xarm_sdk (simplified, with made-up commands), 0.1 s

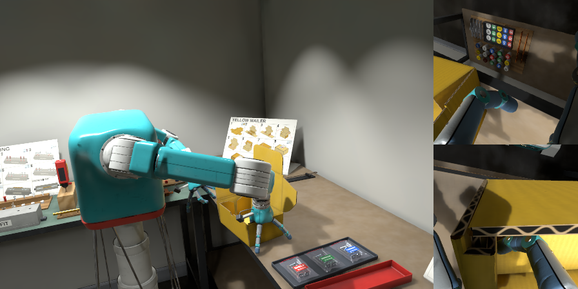R 440 -167 831, 1 9 -100, 55 83 9, 126, tips 0 -94 109, -7 0 110, 0 56 124, -94 0 109. L 315 101 867, 25 -42 -87, -76 48 -45, 126, tips 0 90 112, -9 0 108, 0 -98 107, -95 0 110. Base. Camera 27 -1158 1461, 26 93 -26, 95 -29 -8
right.set_servo_cartesian([439.6, -167.3, 830.7, 175.1, -2.5, 146.6])
right.set_gripper_position(850)
right.move_thumb(0.0, -94.3, 109.0)
right.move_index(-7.3, 0.0, 110.4)
right.move_middle(0.0, 56.3, 124.2)
right.move_ring(-94.2, 0.0, 109.5)
left.set_servo_cartesian([314.7, 101.2, 867.1, -152.7, -11.3, -128.0])
left.set_gripper_position(850)
left.move_thumb(0.0, 90.5, 112.2)
left.move_index(-8.6, 0.0, 107.7)
left.move_middle(0.0, -97.8, 107.0)
left.move_ring(-94.6, 0.0, 109.9)
base.move(0.0, 0.0, 0.0)

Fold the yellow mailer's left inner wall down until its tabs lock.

right.set_servo_cartesian([436.4, -171.7, 816.5, 176.7, -3.5, 146.5])
right.set_gripper_position(823)
right.move_thumb(0.0, -94.4, 108.9)
right.move_index(-9.3, 0.0, 108.9)
right.move_middle(0.0, 45.6, 125.3)
right.move_ring(-93.6, 0.0, 109.8)
left.set_servo_cartesian([352.4, 88.1, 897.1, -154.6, -18.7, -129.5])
left.move_thumb(0.0, 90.6, 112.1)
left.move_index(-9.0, 0.0, 108.2)
left.move_middle(0.0, -98.8, 106.0)
left.move_ring(-94.6, 0.0, 110.0)
